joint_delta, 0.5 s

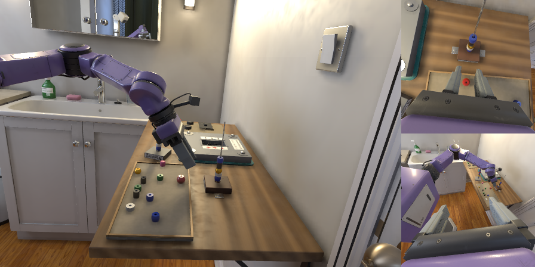R joints 125 61 99 108 131 83 -74, 365 -85 1278, -6 86 -50, 95 21 25, 94. L joints 122 68 53 97 56 69 33, 612 437 939, 52 18 -83, 33 -95 0, 33. Torso joints 685. Camera 820 -151 1216, -29 91 -31, 94 33 9

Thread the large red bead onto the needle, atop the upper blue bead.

L490517488535476488534500
